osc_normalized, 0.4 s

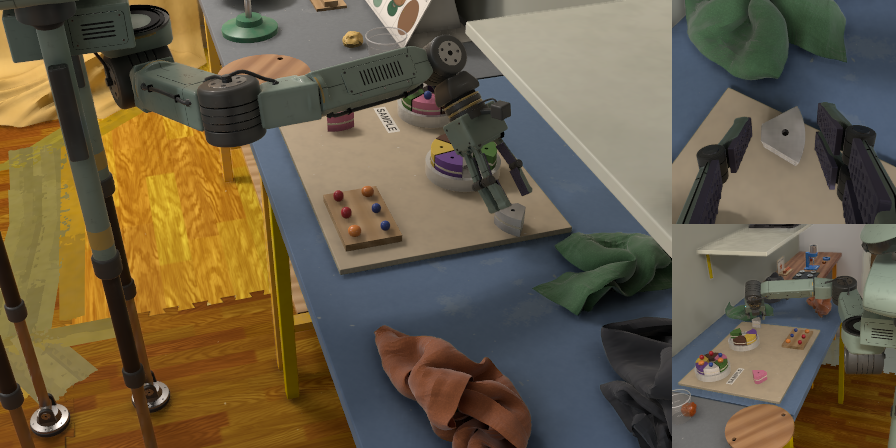R 782 -411 75, 31 -61 -73, -89 -46 0, 55. Base. Camera 229 -1541 911, 18 79 -59, 97 -24 -3

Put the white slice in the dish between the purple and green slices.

[0.014, -0.026, -0.098, 0.000, 0.000, 0.000, 0.09, 0.000, 0.000, 0.000]
